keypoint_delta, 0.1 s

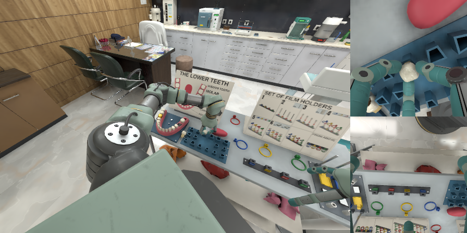R 403 391 59, 0 100 0, -58 0 82, 142, tips 0 -82 147, 71 41 147, -71 41 147. L 192 605 449, -1 100 3, 91 2 -42, 23, tips 0 20 146, 17 -10 147, -17 -9 146. Base. Head 54 46. Camera 646, 0 72 69, 100 0 0

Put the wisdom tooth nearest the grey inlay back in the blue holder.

R500500500 L500508500486500507514500494t500493497i490506495m509505496 B500500500
